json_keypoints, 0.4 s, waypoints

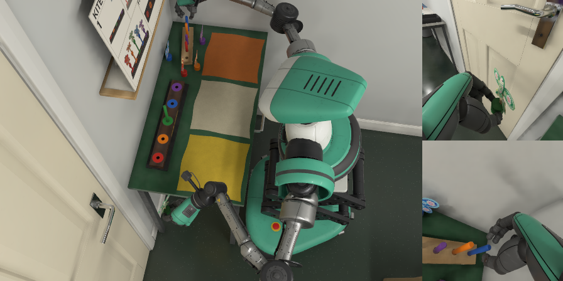R 600 -591 883, 0 -7 -100, 97 -26 1, 26, tips 15 26 125, 23 68 125, 7 68 125, -10 40 66, -22 39 59. L 516 304 883, 58 -22 -78, -37 -93 -1, 11, tips 15 -29 124, 15 -64 125, 6 -45 62, -10 -43 56, -22 -42 51. Base. Camera 278 706 2293, 8 -44 -89, -99 -14 -2
{"right": {"points": [600.6, -583.3, 1003.0, 577.9, -585.5, 883.0, 622.5, -597.5, 883.6], "thumb": [15.4, 26.5, 124.7], "index": [23.5, 67.5, 125.0], "middle": [6.6, 67.9, 125.0], "ring": [-10.0, 39.9, 65.8], "little": [-21.7, 39.0, 59.3]}, "left": {"points": [446.9, 330.8, 977.5, 510.7, 289.9, 883.2, 522.0, 318.4, 883.4], "thumb": [14.7, -29.0, 124.1], "index": [15.1, -64.5, 124.8], "middle": [6.4, -44.7, 62.4], "ring": [-10.1, -43.2, 55.6], "little": [-22.0, -42.2, 50.5]}, "base": [0.0, 0.0, 0.000]}

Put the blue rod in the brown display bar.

{"right": {"points": [600.5, -583.4, 962.1, 577.6, -585.5, 842.0, 622.5, -597.6, 842.7], "thumb": [15.5, 26.1, 124.7], "middle": [6.6, 67.8, 125.7], "ring": [-10.1, 39.9, 65.8], "little": [-21.4, 39.0, 59.5]}, "left": {"points": [446.8, 330.8, 977.5, 512.6, 294.9, 883.3, 519.9, 313.5, 883.4], "thumb": [15.8, -40.9, 120.7], "index": [17.4, -51.9, 121.5], "middle": [6.3, -44.7, 62.4], "ring": [-10.2, -43.5, 55.5], "little": [-21.7, -42.2, 50.5]}, "base": [0.2, 0.0, 0.000]}
